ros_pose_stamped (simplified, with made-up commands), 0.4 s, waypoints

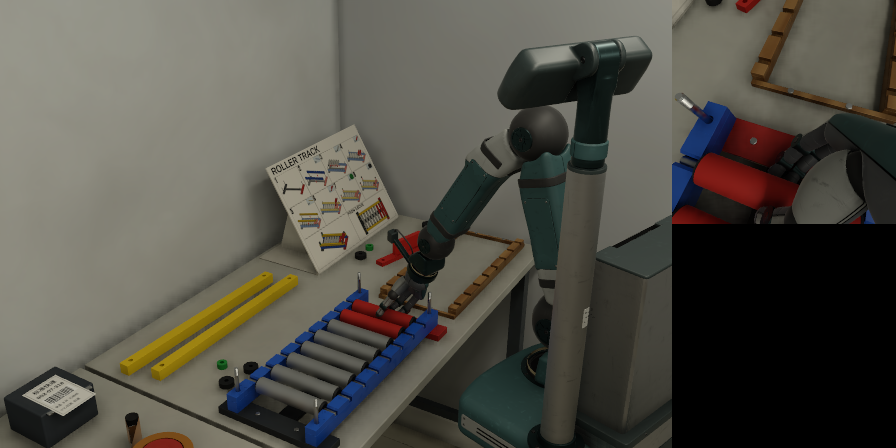R 483 46 47, 36 61 -71, 22 -79 -57, 26, tips 16 26 124, 24 66 125, 7 67 125. Base. Camera -640 1078 955, 71 -57 -41, -63 -77 -2
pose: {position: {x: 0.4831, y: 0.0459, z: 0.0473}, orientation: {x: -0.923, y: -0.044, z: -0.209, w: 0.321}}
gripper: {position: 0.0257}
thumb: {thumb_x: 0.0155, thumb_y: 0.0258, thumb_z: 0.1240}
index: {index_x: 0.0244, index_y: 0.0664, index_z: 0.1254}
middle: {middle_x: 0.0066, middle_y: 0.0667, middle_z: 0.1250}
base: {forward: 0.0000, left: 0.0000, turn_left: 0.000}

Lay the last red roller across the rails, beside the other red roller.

pose: {position: {x: 0.4830, y: 0.0461, z: 0.0463}, orientation: {x: -0.923, y: -0.044, z: -0.208, w: 0.320}}
gripper: {position: 0.0406}
thumb: {thumb_x: 0.0156, thumb_y: 0.0169, thumb_z: 0.1241}
index: {index_x: 0.0245, index_y: 0.0760, index_z: 0.1255}
middle: {middle_x: 0.0068, middle_y: 0.0762, middle_z: 0.1252}
base: {forward: -0.0001, left: 0.0000, turn_left: 0.000}
